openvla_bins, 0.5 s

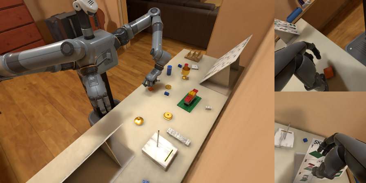R -135 52 593, 7 71 70, 34 64 -69, 44, tips 17 17 123, 26 77 124, 6 77 125, -13 40 66. L 97 -48 1038, 5 70 71, 76 -49 43, 27, tips 18 -17 108, 27 -76 109, 6 -44 75, -13 -40 67. Base. Camera 1512, -6 -71 -70

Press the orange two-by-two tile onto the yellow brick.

128 128 128 128 128 128 117 128 128 128 128 128 128 128 128 128 128 128 128 131 140 139 128 128 128 70 128 128 128 128 128 128 128 128 128 128 128 128 128 128 128
